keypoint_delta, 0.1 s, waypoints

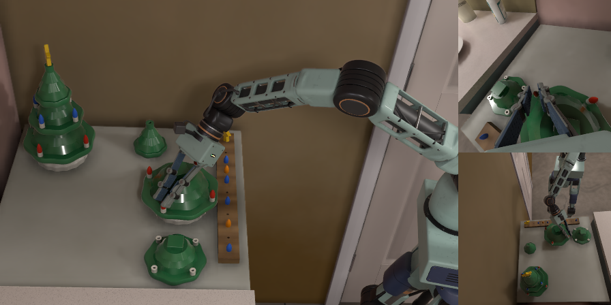R -81 1164 1108, -52 73 -45, -66 0 75, 19. Camera 1269, 4 67 74, 100 -6 0

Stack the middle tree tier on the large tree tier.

R510493485484496507490496512
